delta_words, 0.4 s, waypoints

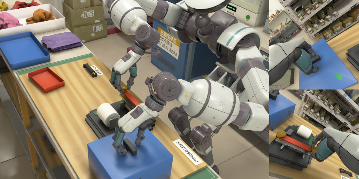R -19 833 1208, -1 100 1, -89 0 -45, 15, tips 22 39 153, 35 76 154, 5 71 154. L 11 816 833, -1 100 0, 85 1 52, 44, tips 21 -26 153, 29 -90 154, 6 -90 154. Base. Camera 1815, 2 57 82, 100 -3 0

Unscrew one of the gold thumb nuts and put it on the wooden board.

R near 1 ccw 23 close 15t505543480i495472487m501487493 L near 1 open 1t500500500i500499500m500499500 B500500500
